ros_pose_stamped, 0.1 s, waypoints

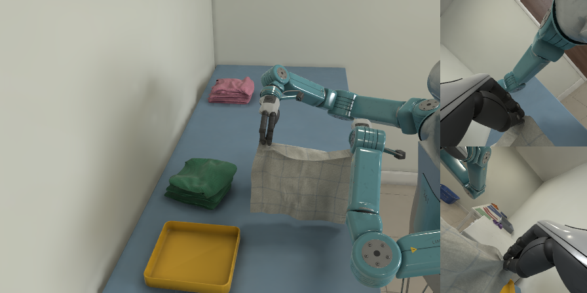R 557 -222 303, 14 48 -87, 24 83 50, 0, tips 14 38 124, 21 50 125, 4 49 125. L 306 -175 302, -6 -47 -88, 12 87 -47, 0, tips 12 -39 124, 21 -44 123, 8 -49 124. Base. Camera 659 904 966, 3 -86 -52, -100 -1 -4
right_pose: {position: {x: 0.5565, y: -0.2221, z: 0.3026}, orientation: {x: 0.135, y: 0.957, z: 0.254, w: 0.035}}
right_gripper: {position: 0.0000}
right_thumb: {thumb_x: 0.0143, thumb_y: 0.0383, thumb_z: 0.1244}
right_index: {index_x: 0.0212, index_y: 0.0496, index_z: 0.1254}
right_middle: {middle_x: 0.0039, middle_y: 0.0485, middle_z: 0.1247}
left_pose: {position: {x: 0.3056, y: -0.1746, z: 0.3020}, orientation: {x: -0.066, y: -0.968, z: 0.242, w: 0.015}}
left_gripper: {position: 0.0000}
left_thumb: {thumb_x: 0.0119, thumb_y: -0.0387, thumb_z: 0.1240}
left_index: {index_x: 0.0207, index_y: -0.0435, index_z: 0.1232}
left_middle: {middle_x: 0.0076, middle_y: -0.0487, middle_z: 0.1240}
base: {forward: 0.0000, left: 0.0000, turn_left: 0.000}

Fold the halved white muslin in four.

right_pose: {position: {x: 0.5559, y: -0.2206, z: 0.3025}, orientation: {x: 0.135, y: 0.957, z: 0.254, w: 0.035}}
right_thumb: {thumb_x: 0.0200, thumb_y: 0.0734, thumb_z: 0.1067}
right_index: {index_x: 0.0185, index_y: 0.0264, index_z: 0.1128}
right_middle: {middle_x: 0.0051, middle_y: 0.0376, middle_z: 0.1184}
left_pose: {position: {x: 0.3051, y: -0.1747, z: 0.3024}, orientation: {x: -0.066, y: -0.968, z: 0.243, w: 0.016}}
left_gripper: {position: 0.0004}
left_thumb: {thumb_x: 0.0192, thumb_y: -0.0725, thumb_z: 0.1068}
left_index: {index_x: 0.0180, index_y: -0.0253, index_z: 0.1123}
left_middle: {middle_x: 0.0053, middle_y: -0.0400, middle_z: 0.1196}
base: {forward: -0.0001, left: 0.0005, turn_left: 0.000}
